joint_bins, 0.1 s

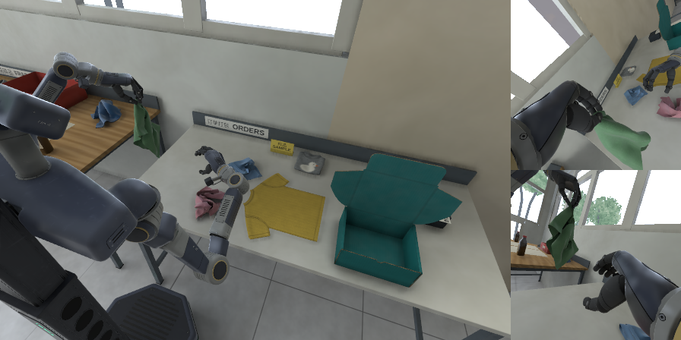R joints 65 36 -58 95 107 -63 -43, 501 -141 209, 20 77 -60, 56 41 72, 59, tips 15 9 124, 21 84 126, 4 84 125, -13 85 122, -28 87 109. L joints 46 97 -45 94 92 -77 9, 507 108 439, 26 -24 -93, -68 64 -36, 0, tips 15 -41 122, 21 -55 124, 4 -55 125, -13 -51 122, -28 -53 109. Torso joints 546. Base. Camera -229 -618 923, 72 23 -66, 33 -94 4

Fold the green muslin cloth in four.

131 127 122 131 126 133 138 157 128 128 128 128 128 128 128 128 128 128 128 128 128 128 128 130 132 124 133 123 132 140 0 128 128 128 128 128 128 128 128 128 128 128 128 128 128 128 129 128 128 128
